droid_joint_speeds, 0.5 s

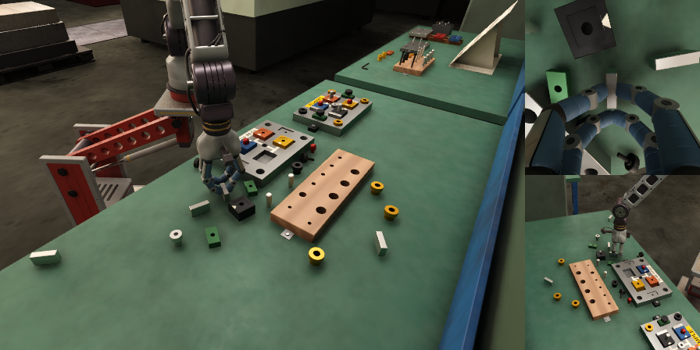R joints 71 35 110 0 35 85, 448 -494 29, 0 1 -100, -91 -41 0, 5, tips 19 -11 145, 18 10 145, -18 4 145, -18 -4 145. Torso joints 414. Base. Camera 553 -1070 503, -1 79 -61, 100 3 2

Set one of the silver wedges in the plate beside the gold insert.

[-0.16, -0.25, 0.14, -0.01, 0.11, -0.02, 1.00, -0.002, 0.001, 0.003, 0.000, 0.000, 0.000, 0.000, 0.000, 0.000, 0.000, 0.000, 0.002, 0.000, 0.000, 0.000, 0.000]
